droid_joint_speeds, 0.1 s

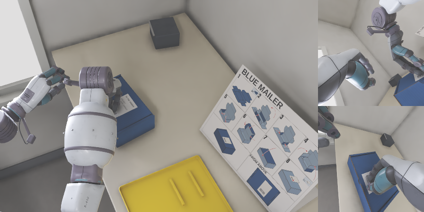R joints 47 19 -45 101 33 -85 15, 652 27 99, -12 -8 -99, 82 56 -15, 10, tips 22 43 154, 30 73 154, 6 73 155. L joints 7 31 -41 127 -75 -65 72, 554 159 187, 84 33 -44, -47 1 -88, 15, tips 21 -40 153, 29 -75 155, 6 -76 155. Torso joints 554. Base. Camera 290 -752 1141, 38 51 -77, 80 -60 0

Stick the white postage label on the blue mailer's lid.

[0.03, 0.01, 0.03, 0.05, 0.04, -0.08, 0.01, 0.79, 0.000, -0.032, 0.000, -0.003, 0.049, -0.001, -0.001, 0.037, 0.000, 0.00, 0.00, 0.00, 0.00, 0.00, 0.00, 0.00, 0.75, 0.000, 0.037, 0.000, 0.000, -0.033, 0.000, 0.000, -0.033, 0.000, 0.001, 0.000, 0.000, 0.00]
